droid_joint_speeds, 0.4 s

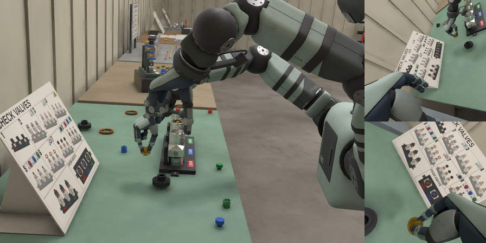R joints 126 16 53 76 42 -14 -43, 632 -78 100, 0 -1 -100, 92 39 0, 3, tips 14 27 105, 14 47 106, 6 37 56, -8 35 50. L joints 162 35 28 65 59 -62 -90, 504 349 315, -1 0 -100, -82 57 1, 66, tips 13 0 105, 20 -79 106, 5 -78 106, -8 -34 55. Torso joints 621. Base. Camera 409 1093 547, 10 -95 -29, -99 -12 5

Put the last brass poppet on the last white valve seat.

[0.42, 0.37, -0.02, 0.38, 0.15, -0.16, -0.06, 1.00, 0.000, 0.000, 0.000, 0.000, 0.000, 0.000, 0.000, 0.000, 0.000, 0.000, 0.000, 0.000, 0.00, 0.00, 0.00, 0.00, 0.00, 0.00, 0.00, 0.18, 0.000, 0.000, 0.000, 0.000, 0.000, 0.000, 0.000, 0.000, 0.000, 0.000, 0.000, 0.000, 0.000, 0.000, 0.000, 0.000]
